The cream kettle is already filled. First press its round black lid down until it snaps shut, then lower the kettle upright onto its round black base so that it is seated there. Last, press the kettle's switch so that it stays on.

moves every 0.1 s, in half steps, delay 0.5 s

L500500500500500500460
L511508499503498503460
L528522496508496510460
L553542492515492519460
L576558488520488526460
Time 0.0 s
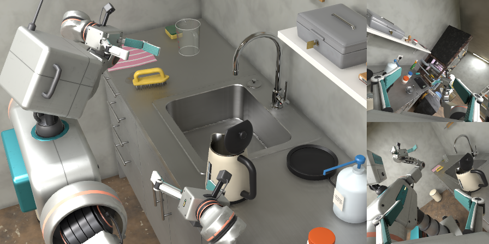C535 R486741529464524590587543524144e483802444 L460695612583509444451463421144e415745711

L591570486526486531460
L598576484526486534460
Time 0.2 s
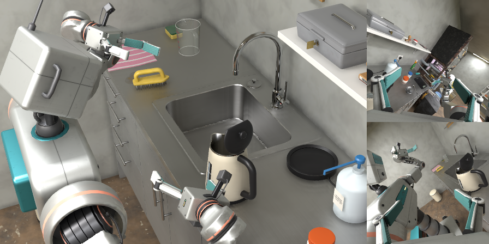C535 R486741529464524590587543524144e483802444 L460695612583509444451463421142e414745711

L600578485527486536460
L600578485527484536460
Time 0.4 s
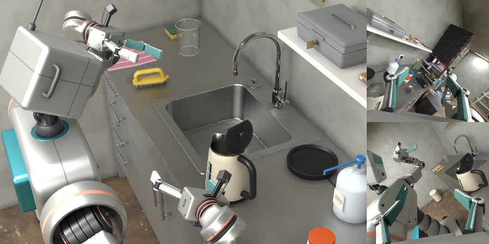C535 R486741529464524590587543524144e483802444 L463697612583513446453463420104e415745711

L600578485528484534460
L600578485528484534500
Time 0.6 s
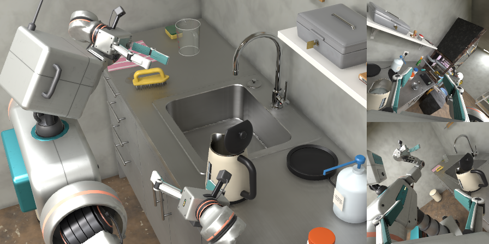C535 R486741529464524590587543524144e483802444 L469702611583523449459465416081e416741710

L600578485528484534500
L601578487528484534500
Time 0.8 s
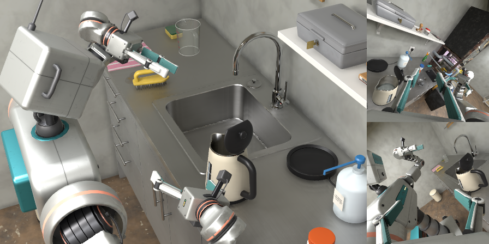C535 R486741529464524590587543524144e483802444 L478709609582535455465468412049e419737707

L600578485528484534500
L600576485528484534500
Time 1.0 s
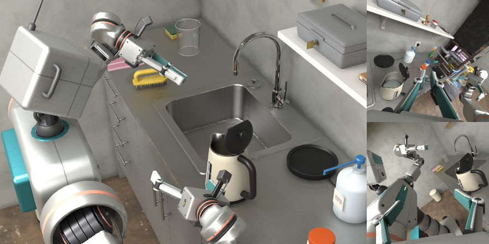C535 R486741529464524590587543524144e483802444 L486715608580546461472471408006e423733704

L600576485527484536500
L600576485526484534500
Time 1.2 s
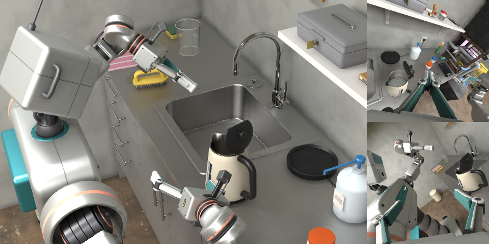C535 R486741529464524590587543524144e483802444 L494722607576557469479477405000e428728699

L597576486527484533500
L596574484527486533500
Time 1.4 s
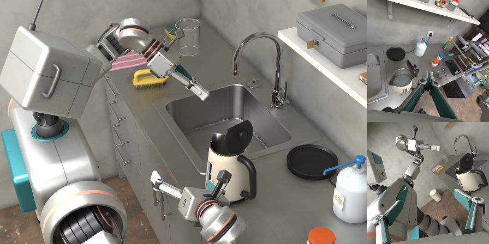C535 R486741529464524590587543524144e483802444 L503728606571567477485483403000e432724693

L586564486525488529500
L570552488519490523500
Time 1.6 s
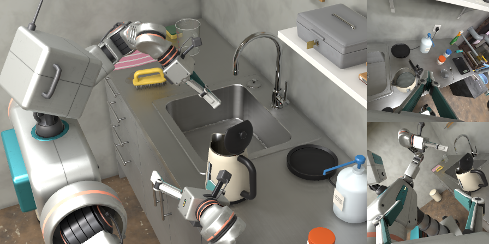C535 R486741529464524590587543524144e483802444 L511735604565575486491490401000e437720686

L545534492512492514500
L522518496506496505500
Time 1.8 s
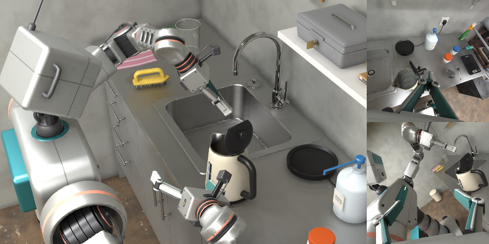C535 R486741529464524590587543524144e483801444 L520741603557582495496496400000e442717678

hold
hold
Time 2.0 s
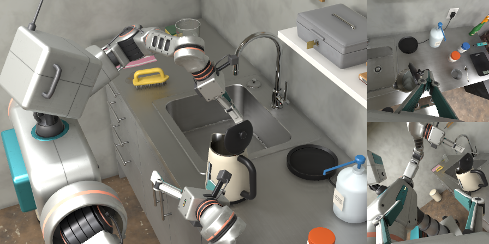C535 R486741529464524590587543524144e483801444 L527747602548588504500504400000e447715668

hold
hold
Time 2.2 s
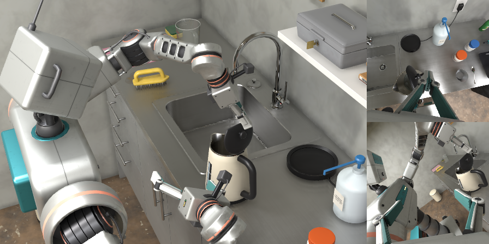C535 R486741528464524590587543524144e483801444 L533752601542590510503510401000e451714657

L500504500
L497524503
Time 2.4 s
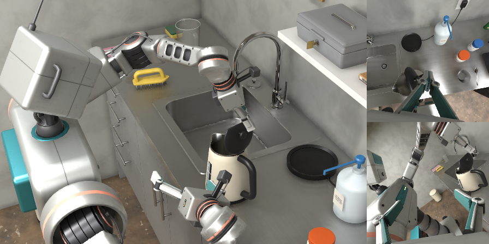C535 R486741528464524590587543524144e483801444 L535753601540591512504512401000e452714653

L495546509e508534524
L487566520
L479570532
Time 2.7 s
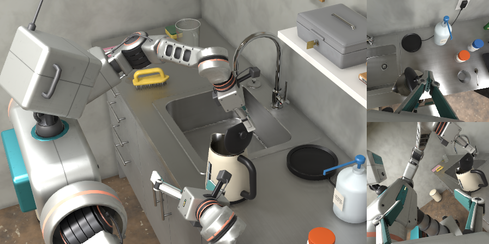C535 R486741528464524590587543524144e483802444 L535753601541591512504512401000e452714652

L467552545
L457528556
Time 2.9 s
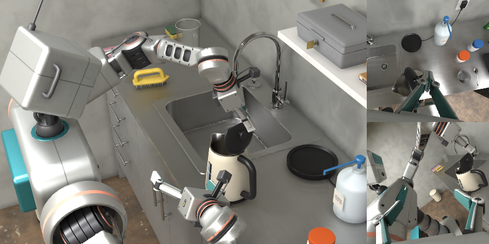C535 R486741528464524590587543524144e482802444 L535753601541591512504512401000e452714652

L451512563
L449510567
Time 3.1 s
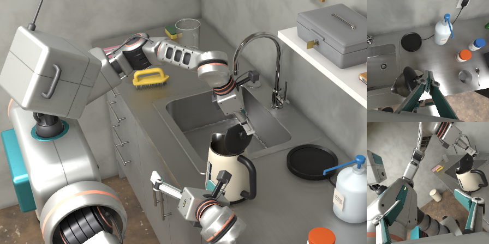C535 R486741528464524590587543524144e483802444 L534757601541591512504512401000e453716654

L449518567
L452528565
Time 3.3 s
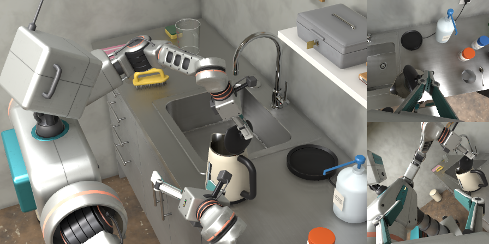C535 R486741529464524590587543524144e483802444 L533763604541590512504512401000e453720658

L457538556
L463546547
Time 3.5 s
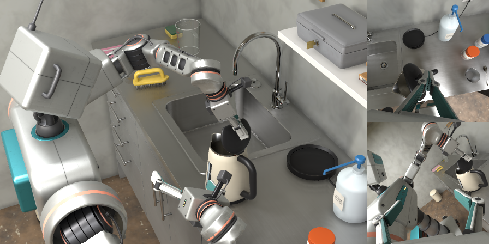C535 R486741528464524590587543524144e483802444 L529765609541590512504512401000e451722664

L475544534
L483540522
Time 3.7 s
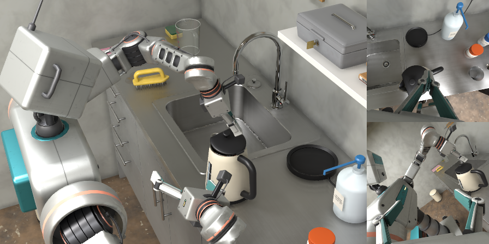C535 R486741528464524590587543524144e482802444 L525766615541590512504511401000e448722671

L491534513
L493530507
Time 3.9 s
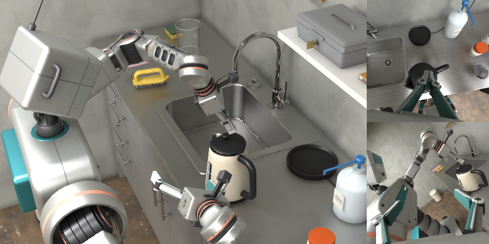C535 R486741529464524590587543524144e482802444 L521769620541590512504511401000e445724678

L495528506
hold
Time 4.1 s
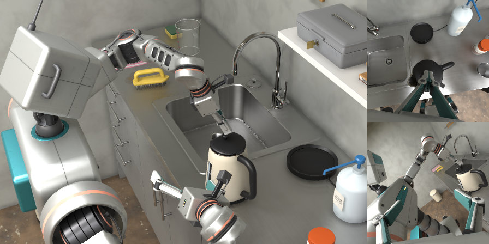C535 R486741529464524590587543524144e482802444 L518773624541590512504511401000e442726683

hold
hold
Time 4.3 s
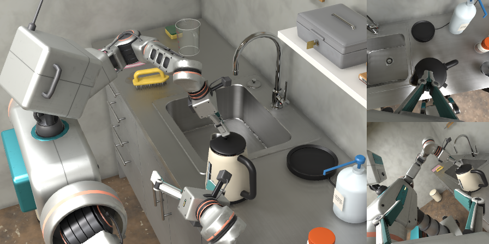C535 R486741529464524590587543524144e483802444 L517775626541590512503511401000e441728685

L504500501506496500500
L506480497510494495500e509482481
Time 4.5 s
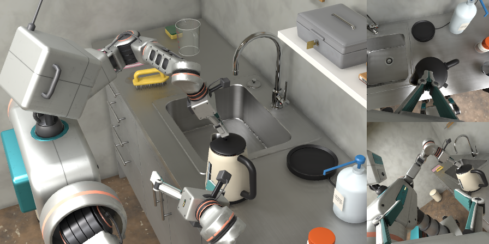C535 R486741528464524590587543524144e483802444 L516776626542590512504511401000e441729686

L507476495e513490480
Le512506487
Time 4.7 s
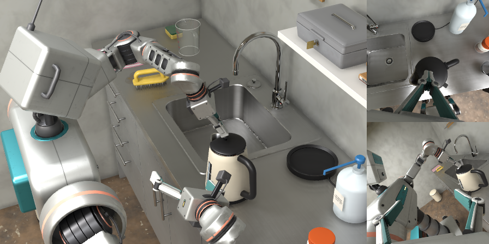C535 R486741528464524590587543524144e482802444 L516776626542590512503511401000e440729687

L502490491504498498540e516522488
L508496464511496491540e527498462
L514498429520492483540e542468422
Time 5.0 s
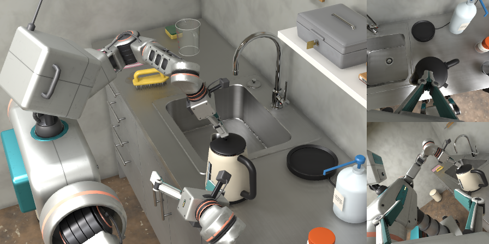C535 R486741528464524590587543524144e482802444 L516776626542590512504512401000e441729686

L518506394527490479538e556460386
L518518379529488477500
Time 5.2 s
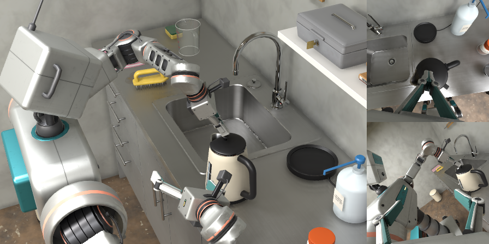C535 R486741529464524590587543524144e483802444 L517775626543589516506515401000e441727685

L521536379527488476500
L524550387527488476500
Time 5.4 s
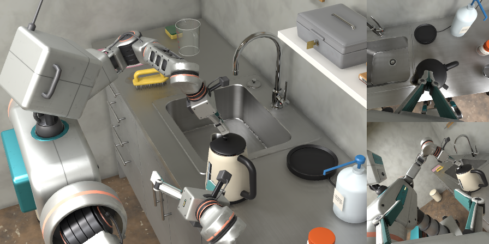C535 R486741528464524590587543524144e483802444 L517773625544588517507516401000e443729684

L527570405520492481500
L528586425
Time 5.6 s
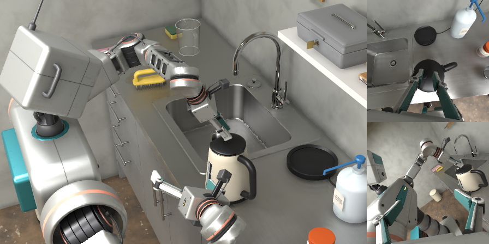C535 R486741529464524590587543524144e483802444 L518773621546586521509520402039e446728679

L525588455
L522574476
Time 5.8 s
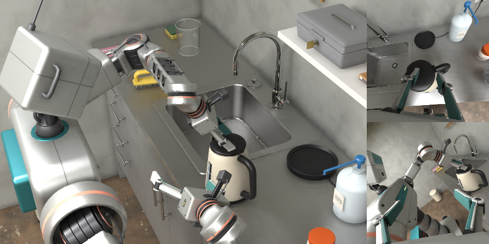C535 R486741528464524590587543524144e483801444 L519774611551581530514527405054e451724668

L512546490
L505524494
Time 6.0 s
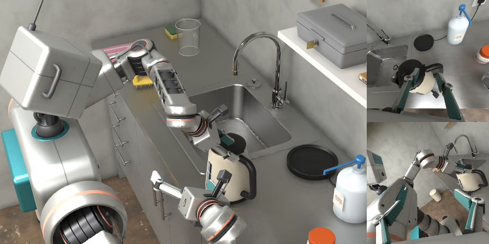C535 R486741529464524590587543524144e483801444 L521778601555574538519534408054e455723655

hold
hold
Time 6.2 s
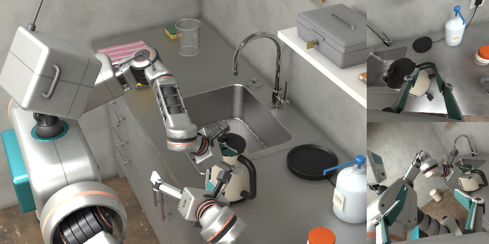C535 R486741528464524590587543524144e483801444 L523785594557570543523537410054e458726645

hold
hold
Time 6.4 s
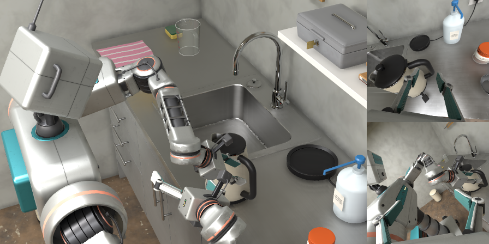C535 R486741529464524590587543524144e483802444 L525792592557569544523537410054e460731641

L513516512e501504501
L528536526e500504506
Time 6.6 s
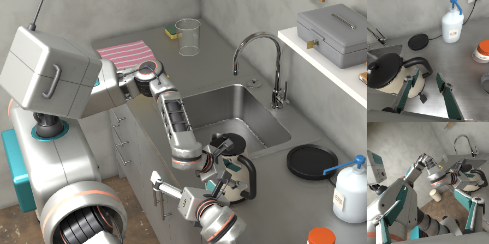C535 R486741528464524590587543524144e483802444 L526794591557569543523537410054e461733640

L544556538e502508504
L551566541e502510504
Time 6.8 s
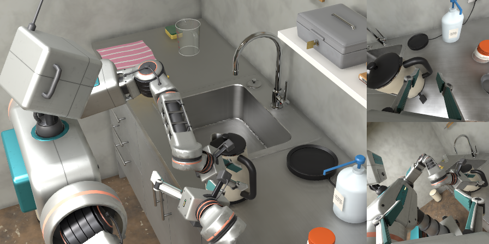C535 R486741529464524590587543524144e483802444 L526795591558570543523537410054e461733641

L549560539e501508501
L541552532e501506499
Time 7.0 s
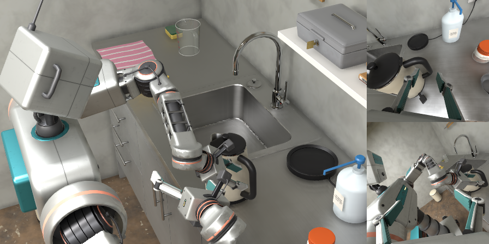C535 R486741528464524590587543524144e483802444 L526795591558570543523537410054e461733641

L534540525
L529534521
